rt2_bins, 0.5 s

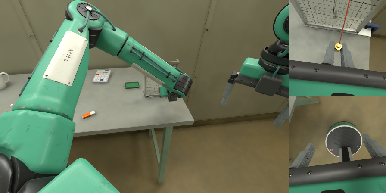R 501 6 267, 0 0 -100, 0 -100 0, 110. L 666 326 68, 48 49 -72, 70 -71 -1, 15. Camera 125 54 524, 62 48 -62, 61 -79 0

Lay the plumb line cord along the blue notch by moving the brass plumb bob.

0 128 128 128 128 128 128 0 153 154 119 129 126 128 255
